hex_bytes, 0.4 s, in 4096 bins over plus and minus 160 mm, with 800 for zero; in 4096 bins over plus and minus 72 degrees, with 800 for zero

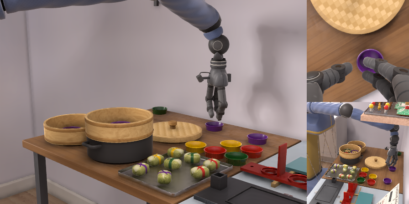R 243 396 1556, 1 100 1, -20 -1 98, 20, tips 0 -22 176, 15 20 177, -15 20 177. Base. Camera 471, 0 22 98, 100 1 0

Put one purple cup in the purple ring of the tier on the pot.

7F281896380980D800DBC8008208038007F18018007F1801800800800
